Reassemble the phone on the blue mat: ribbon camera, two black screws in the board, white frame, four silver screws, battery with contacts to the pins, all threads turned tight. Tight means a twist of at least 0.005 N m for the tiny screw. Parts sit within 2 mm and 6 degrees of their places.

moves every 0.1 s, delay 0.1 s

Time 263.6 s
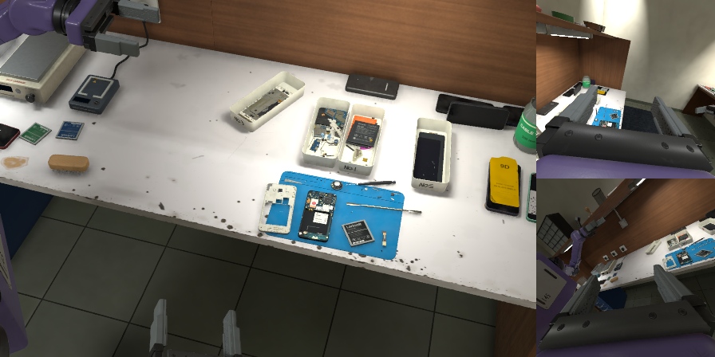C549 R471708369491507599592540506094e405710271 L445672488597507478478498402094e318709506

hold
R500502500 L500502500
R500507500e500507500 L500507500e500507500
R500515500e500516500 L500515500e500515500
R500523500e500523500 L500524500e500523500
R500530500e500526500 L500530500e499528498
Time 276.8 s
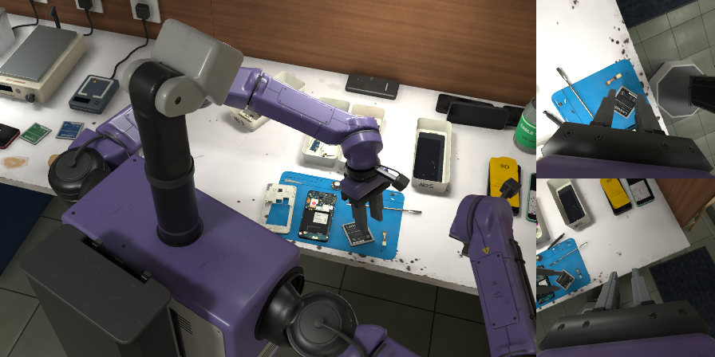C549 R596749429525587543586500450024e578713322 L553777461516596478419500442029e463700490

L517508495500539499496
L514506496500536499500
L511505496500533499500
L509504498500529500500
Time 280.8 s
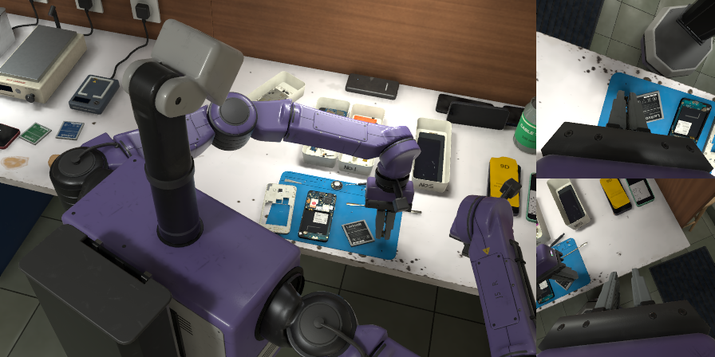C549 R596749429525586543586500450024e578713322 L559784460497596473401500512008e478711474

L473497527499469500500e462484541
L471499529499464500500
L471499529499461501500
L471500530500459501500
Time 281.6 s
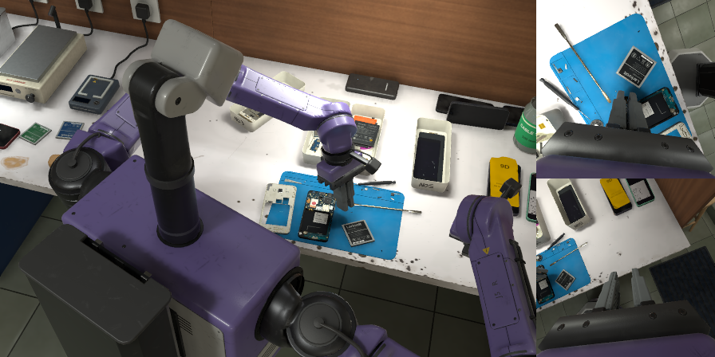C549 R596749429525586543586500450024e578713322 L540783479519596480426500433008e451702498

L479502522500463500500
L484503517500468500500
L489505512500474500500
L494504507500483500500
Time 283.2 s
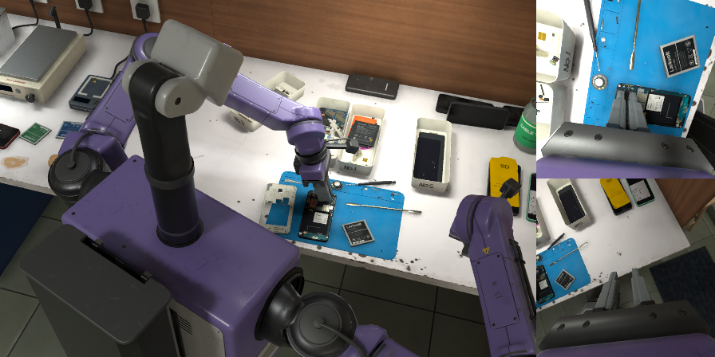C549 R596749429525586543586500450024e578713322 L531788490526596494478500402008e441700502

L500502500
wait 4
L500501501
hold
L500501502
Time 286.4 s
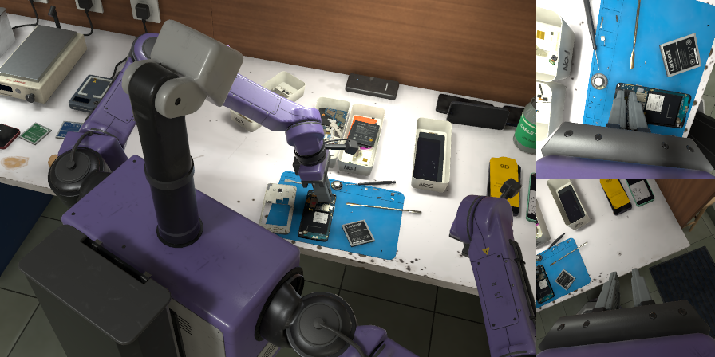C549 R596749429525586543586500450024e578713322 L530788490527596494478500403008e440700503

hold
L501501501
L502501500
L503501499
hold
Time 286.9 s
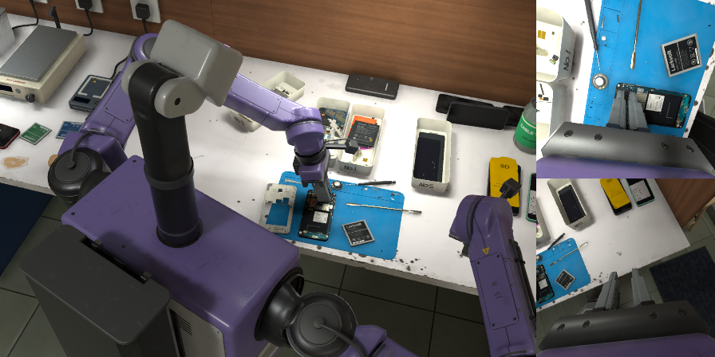C549 R596749429525586543586500450024e578713322 L530789490526596494478500402008e440700503

L502501498
L501501498
L500501497
hold
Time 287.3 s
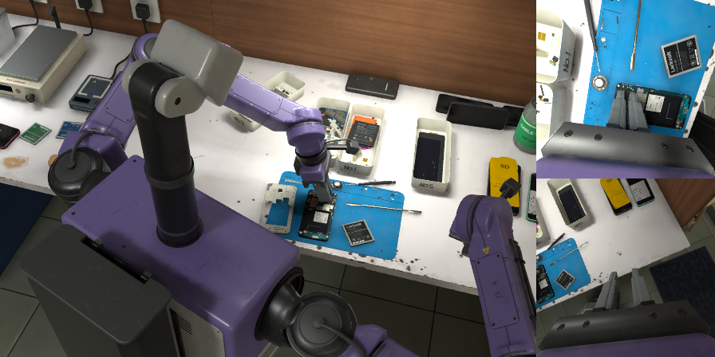C549 R596749429525586543586500450024e578713322 L531789490526596494478500402008e441700502

hold
hold
L498501499
L497501499
L497501500
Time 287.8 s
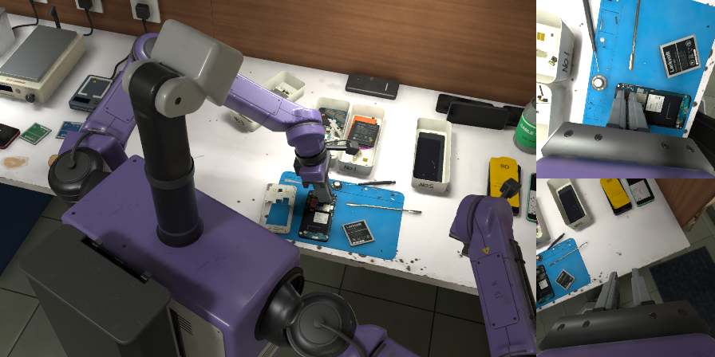C549 R596749429525586543586500450024e578713322 L531788489527596494478500403008e441700502

L497501502
hold
L499501503
L500501503
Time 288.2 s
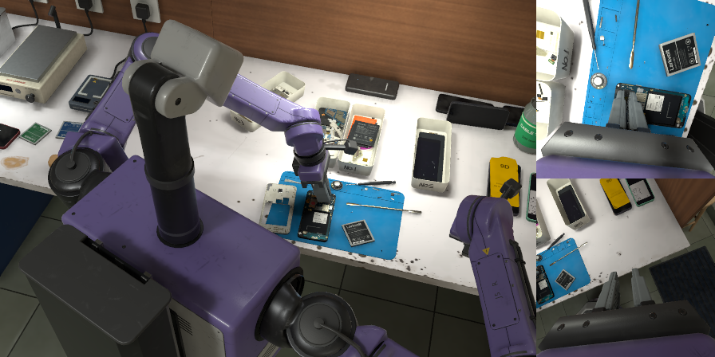C549 R596749429525586543586500450024e578713322 L530788489527596494478500403008e440700503

L501501503
L501501503
hold
hold
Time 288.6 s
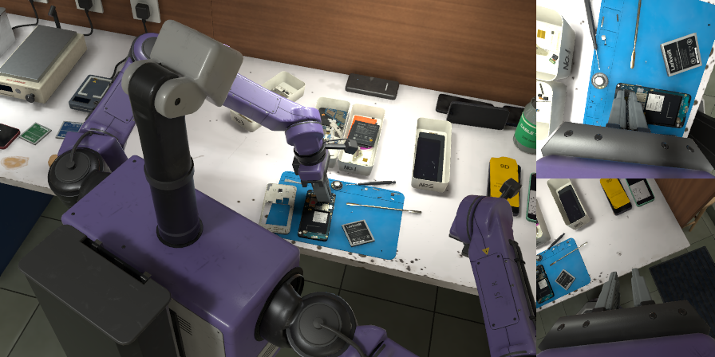C549 R596749429525586543586500450024e578713322 L530788490526596494478500402008e440700503

hold
L502501501
L504501500
L504501499
hold
L502501497
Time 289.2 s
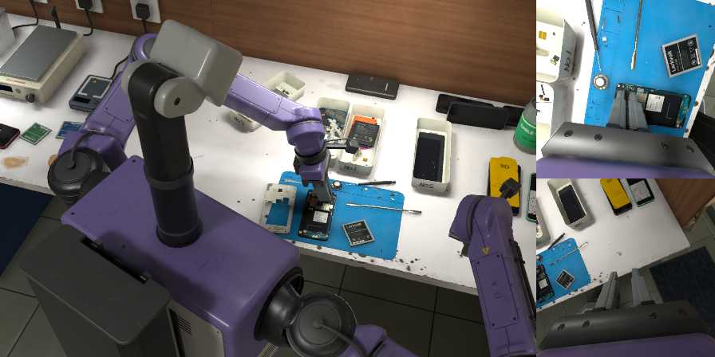C549 R596749429525586543586500450024e578713322 L531788490526596494478500402008e441700502

L501501497
L500501496
hold
hold
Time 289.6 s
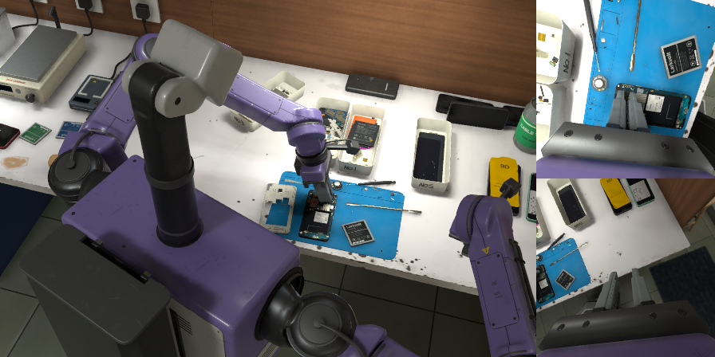C549 R596749429525586543586500450024e578713322 L531788489526596494478500402008e441700502

hold
L499501498
L498501499
hold
L499501501
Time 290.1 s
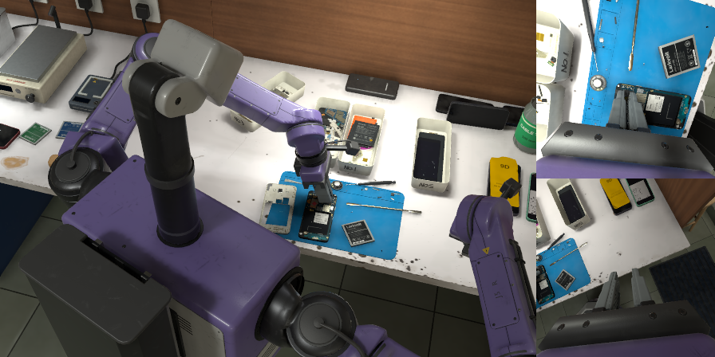C549 R596749429525586543586500450024e578713322 L531788489527596494478500403008e441700502

L499501502
L500501503
L500501504
L500501505
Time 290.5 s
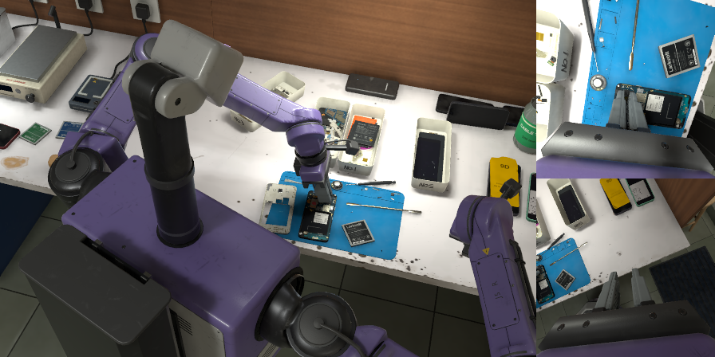C549 R596749429525586543586500450024e578713322 L531788489527596494478500403008e441700502

hold
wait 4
L499501501
L499501500
L499501499
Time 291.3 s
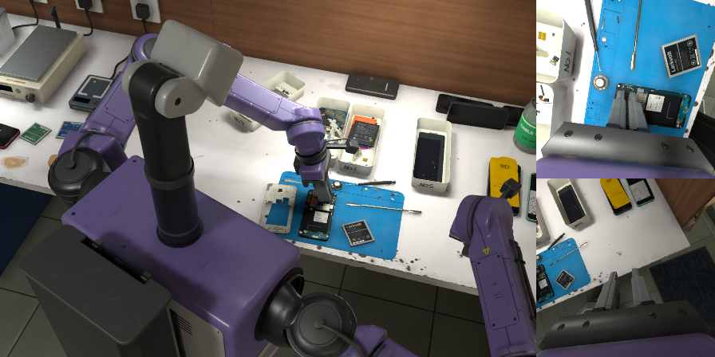C549 R596749429525586543586500450024e578713322 L531788490527596494478500402008e441700503

L499501498
L498501497
L499501496
L499501496
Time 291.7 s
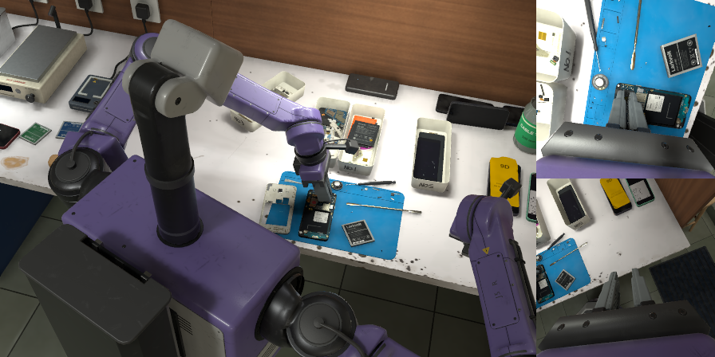C549 R596749429525586543586500450024e578713322 L531788490527596494478500402008e440700503

hold
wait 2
L500501500
hold
hold
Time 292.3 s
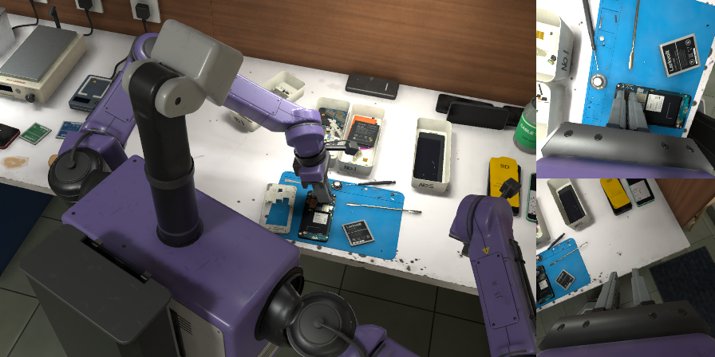C549 R596749429525586543586500450024e578713322 L530789489527596494478500402008e440700502

L500501500500500500510
L500501500500500500505
hold
hold
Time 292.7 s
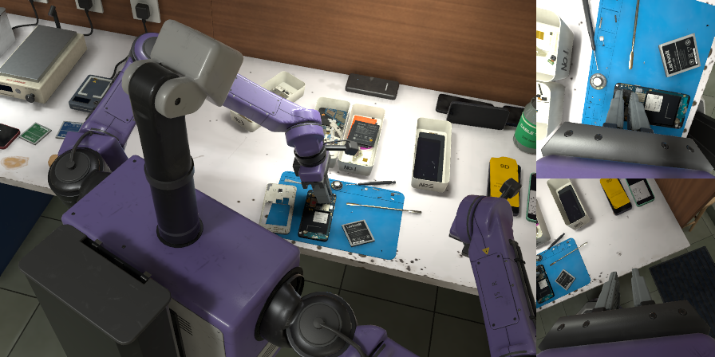C549 R596749429525586543586500450024e578713322 L530788489527596494478500402013e440700502

hold
L500500500
hold
L500498500
L500495500
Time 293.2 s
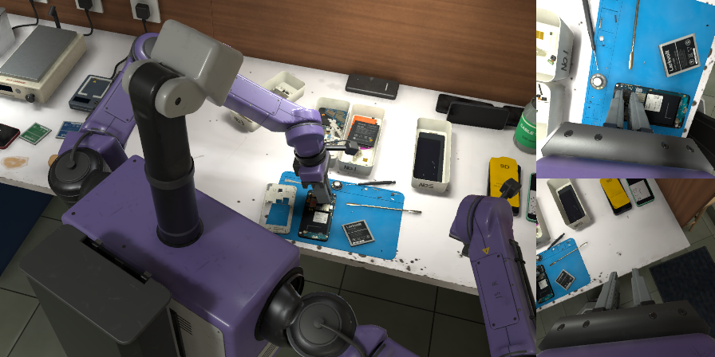C549 R596749429525586543586500450024e578713322 L530788489526596494478500402013e440700502

L500492500
L501491500
hold
hold
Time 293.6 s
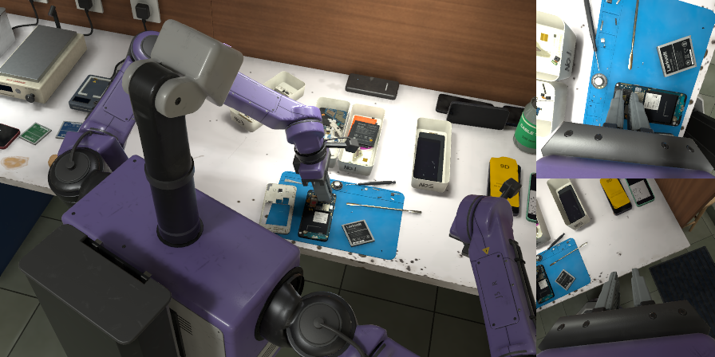C549 R596749429525586543586500450024e578713322 L530786489527596494478500402013e440699502

hold
hold
L500499501500500500495
L500498501500500500487
L500497501
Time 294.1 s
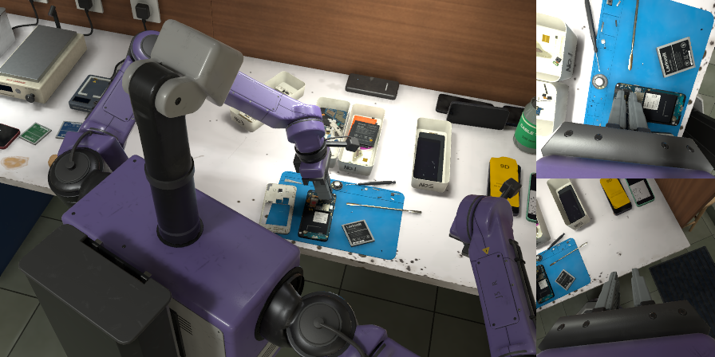C549 R596749429525586543586500450024e578713322 L531786489526596494478500402000e440698502

L500497500
hold
hold
L500503500
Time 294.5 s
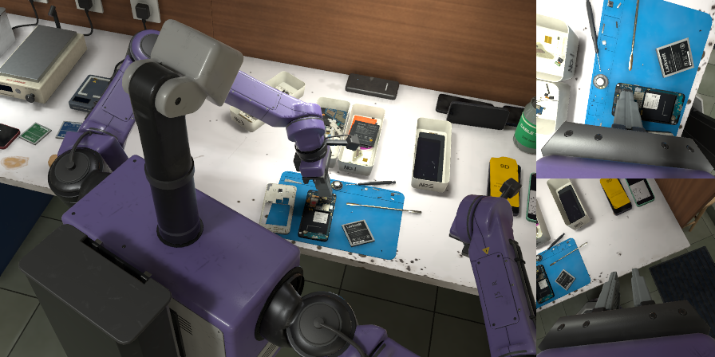C549 R596749429525586543586500450024e578713322 L531785489527596494478500402000e440698502

L500506500
L499508500
L500507500
L500505500
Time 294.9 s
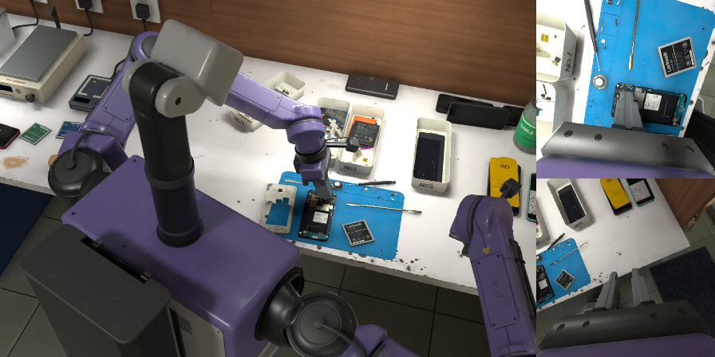C549 R596749429525587543586500450024e578713322 L531787489526596494478500402000e440699502

L500504500e502499499
L500503500
L500503500
hold
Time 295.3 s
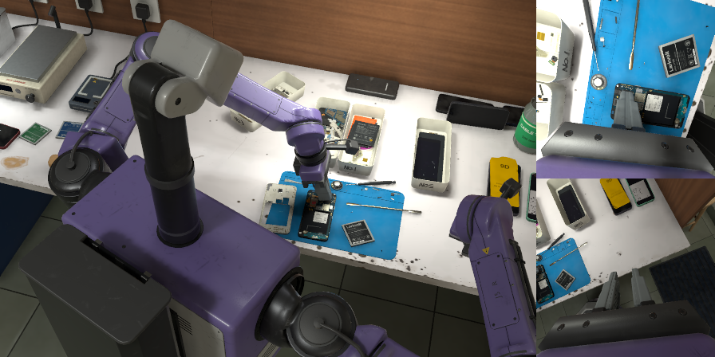C549 R596749429525587543586500450024e578713322 L531788489526596494478500402000e441699502

L499502500
hold
L499502499
L500502500
hold
L500502501
L500502502
hold
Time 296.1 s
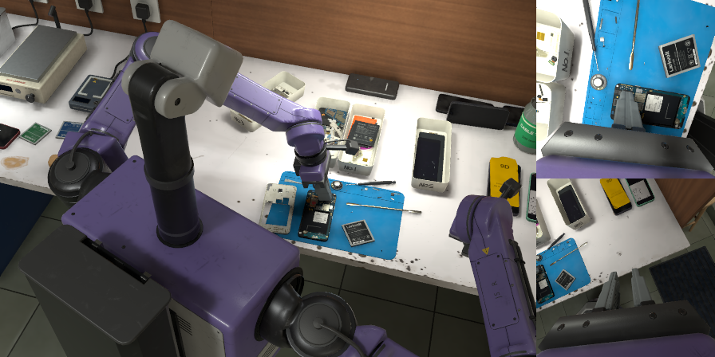C549 R596749429525586543586500450024e578713322 L531788489527596494478500402000e441699502

hold
L499501500
hold
hold
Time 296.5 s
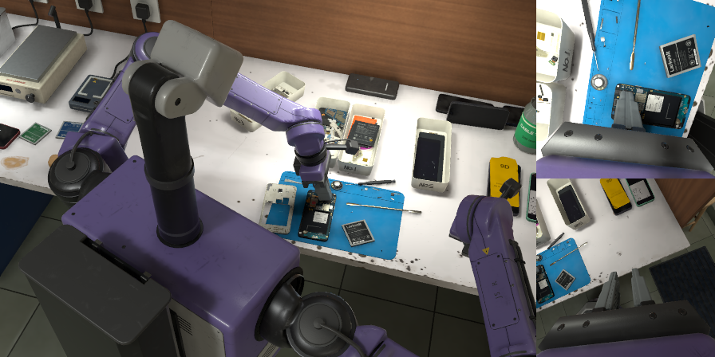C549 R596749429525586543586500450024e578713322 L531788489527596494478500402000e441699502

L500501500
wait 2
L500499500
L500496500500500500517
L500490500
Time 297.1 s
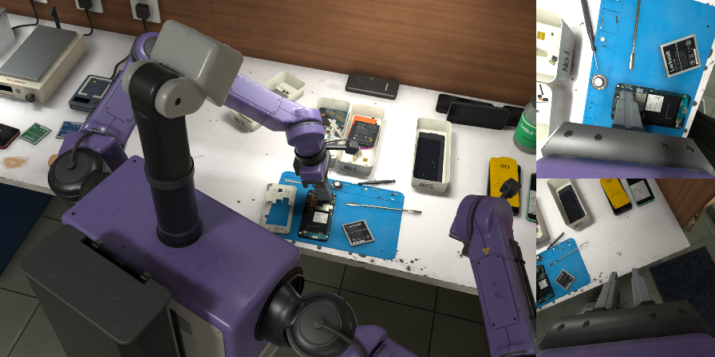C549 R596749429525586543586500450024e578713322 L531788489526596494478500402003e441699502

L500484500500500500513
L500481499
L500483499
L500488499
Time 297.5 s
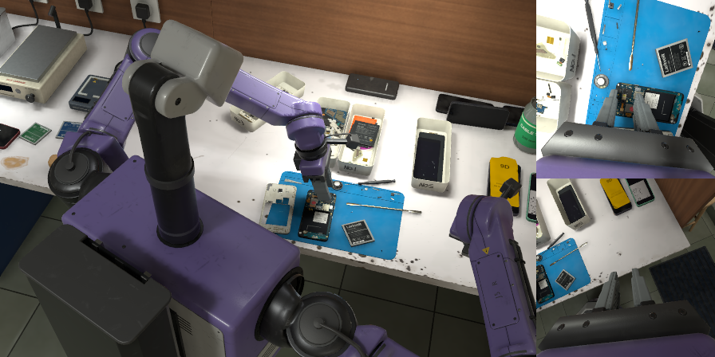C549 R596749429525586543586500450024e578713322 L531783489527596494478500402030e440697502

hold
hold
hold
L506499505500496497500
L513497509499493494500
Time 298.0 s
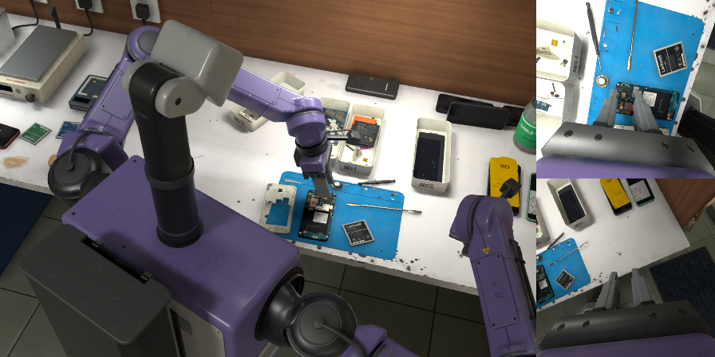C549 R596749429525586543586500450024e578713322 L531781489526596494478500402030e439695502

L521494515499489491500
L526492518499487489500
L529491521499485488500
L528491520499485488500
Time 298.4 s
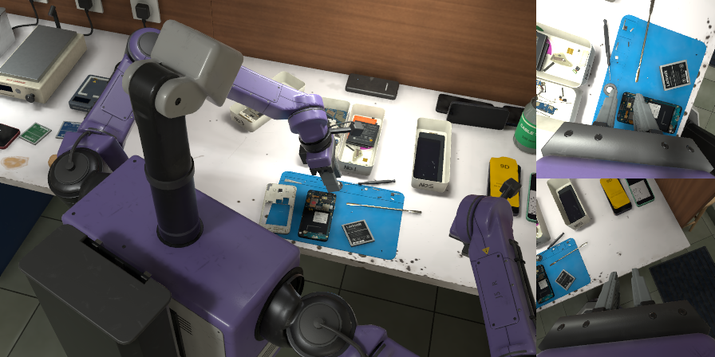C549 R596749429525586543586500450024e578713322 L537779493535593497489501401030e439697502

L524493517499486489500
L518494513500489491500
L510496507500493494500
hold
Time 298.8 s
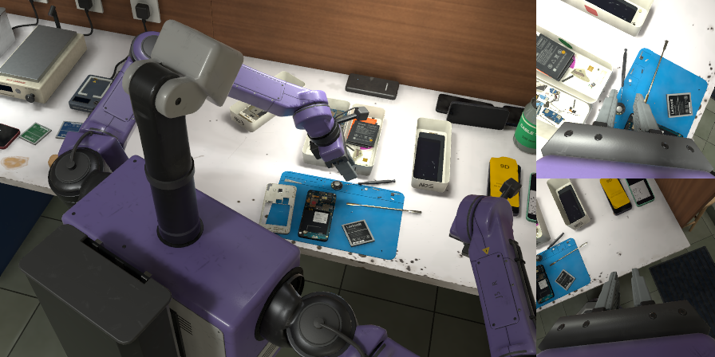C549 R596749429525586543586500450024e578713322 L545777500547588502506500400030e441699502

hold
L500500500
hold
L501501500500500500493
L504507501
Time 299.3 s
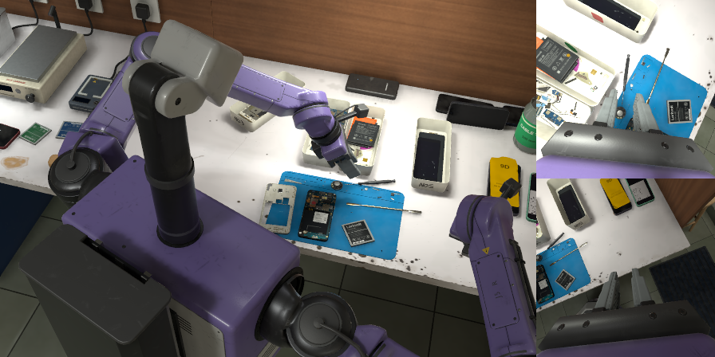C549 R596749429525586543586500450024e578713322 L547776500550587504509500400030e441699502

L508513501500499500486
L511520502
L513522502501498500500
L512521502
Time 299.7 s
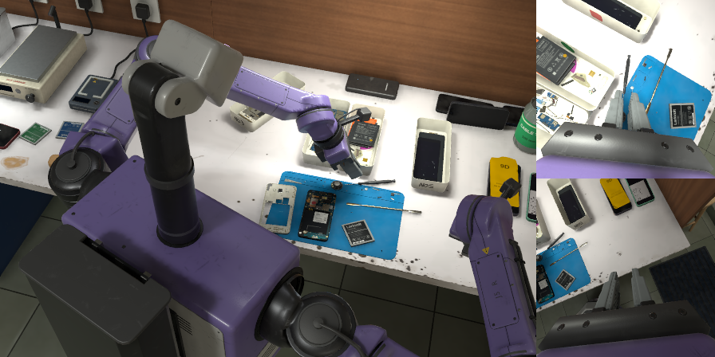C549 R596749429525586543586500450024e578713322 L549780501549587504509499400014e444702502

L510518501
L507515501500499499500
L506513501
L503509501
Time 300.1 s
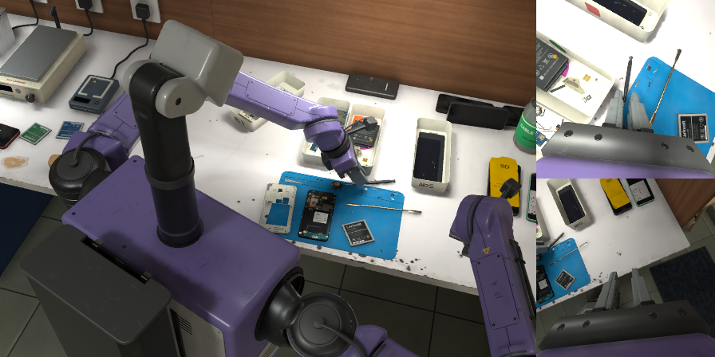C549 R596749429525586543586500450024e578713322 L553787501549587505511500401014e448706500

L502504501
hold
hold
L500500500500500500494
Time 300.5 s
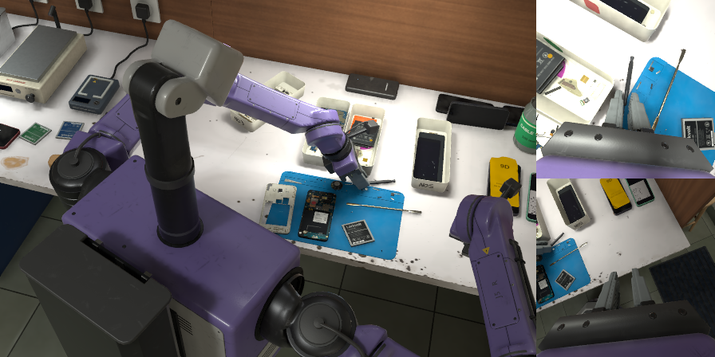C549 R596749429525586543586500450024e578713322 L554789502550587506511500401014e449708500

hold
L500500500500500500497
hold
hold
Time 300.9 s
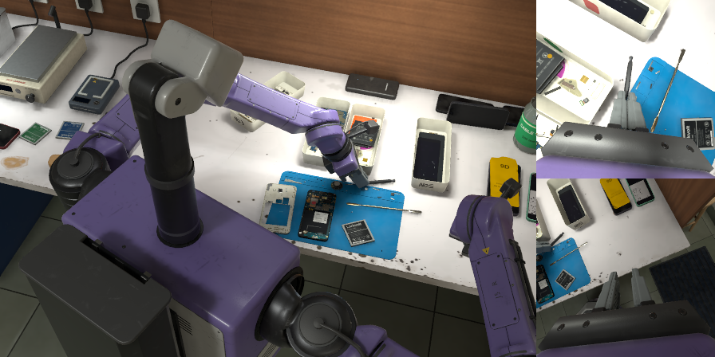C549 R596749429525586543586500450024e578713322 L554789502550587506511500401005e449708500

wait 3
R493499505499498504500 L501491500500501495500
R484498512498495508500 L502481499500503490500
R474495521496492512500 L500468497499505485500
R466493528495491515500 L496461495499506482500
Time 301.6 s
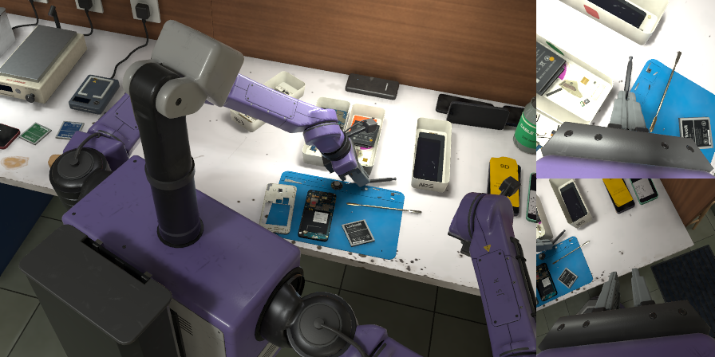C549 R594749430521588543587503451024e579712324 L554786501554584505510500401004e447707501

R458491534495490517500 L484461487499506479500
R452490538495489518500 L472465476499507477500
R449489541495488519500 L461470467499508475500
R448488542494487520500 L457472463498509475500
